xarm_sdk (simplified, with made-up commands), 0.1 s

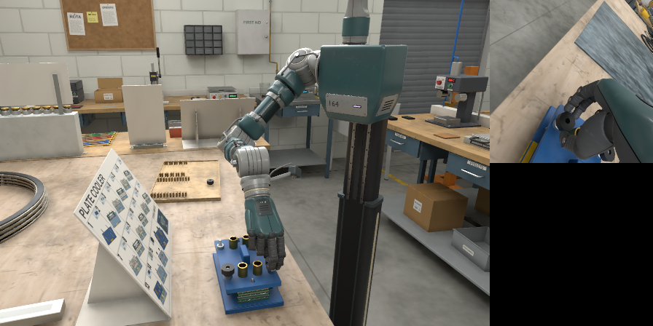R 529 94 92, 1 0 -100, 51 86 1, 26, tips 14 29 123, 24 72 125, 6 69 125, -10 40 62, -22 39 56. Base. Camera 1042 529 545, -67 -67 -32, -71 71 0
arm.set_servo_cartesian([528.5, 94.5, 92.0, 179.7, 0.7, 149.1])
arm.set_gripper_position(233)
arm.move_thumb(14.1, 29.0, 123.4)
arm.move_index(24.0, 71.8, 125.4)
arm.move_middle(6.1, 68.8, 125.0)
arm.move_ring(-9.8, 39.9, 62.0)
arm.move_little(-21.5, 39.5, 55.9)
base.move(0.0, 0.0, 0.0)

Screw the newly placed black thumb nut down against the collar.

arm.set_servo_cartesian([529.5, 95.8, 92.4, 179.7, 0.9, 175.6])
arm.set_gripper_position(256)
arm.move_thumb(14.6, 25.4, 124.0)
arm.move_index(24.0, 70.3, 125.4)
arm.move_middle(6.1, 69.3, 124.9)
arm.move_ring(-9.8, 39.9, 63.5)
arm.move_little(-21.0, 39.5, 57.5)
